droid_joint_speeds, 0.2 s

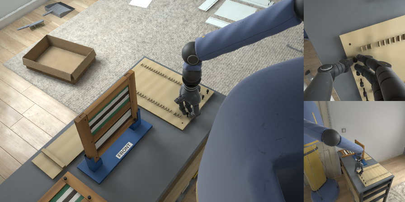R joints 79 3 -123 81 -57 -8 139, 696 105 41, 3 -3 -100, 86 50 1, 3, tips 0 -13 177, 15 15 179, -15 11 178. Torso joints 920. Base. Camera -196 296 1189, 65 -1 -76, -5 -100 -2

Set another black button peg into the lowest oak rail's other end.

[0.00, 0.00, 0.00, 0.00, 0.00, 0.00, 0.00, 1.00, 0.000, 0.023, -0.006, 0.000, -0.018, -0.004, 0.000, 0.000, -0.005, 0.000, 0.000, 0.000, 0.00]
